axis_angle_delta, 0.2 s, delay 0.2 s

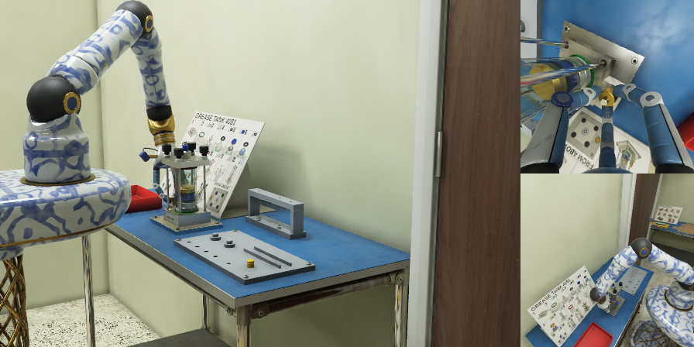R 437 221 55, 0 -38 -92, 13 92 -38, 21, tips 0 -18 147, 17 9 147, -16 9 147. Base. Camera -327 -1491 472, 51 84 -19, 85 -52 0

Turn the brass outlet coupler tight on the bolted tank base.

position: -0.1 0.0 0.0; rotation: 0.00 -0.38 -0.93 39.0; gripper: 1.9; thumb: 0.0 3.0 -1.9; index: -3.4 -1.9 -2.8; middle: 3.3 -2.0 -2.8
base: 0.0 0.0 0.0
